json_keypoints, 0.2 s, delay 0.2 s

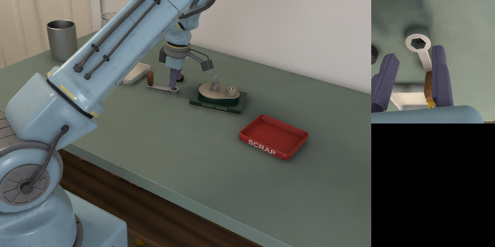R 613 66 42, -1 8 -100, -96 -26 -1, 41. Base. Camera -187 -410 527, 73 39 -55, 50 -86 6
{"arm": {"points": [613.5, 56.2, 161.7, 642.0, 73.5, 42.5, 583.5, 57.5, 41.7]}, "base": [0.0, 0.0, 0.000]}

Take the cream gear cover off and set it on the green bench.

{"arm": {"points": [613.7, 15.7, 216.6, 647.6, 27.1, 99.1, 601.7, 1.8, 95.1]}, "base": [0.0, 0.1, 0.000]}
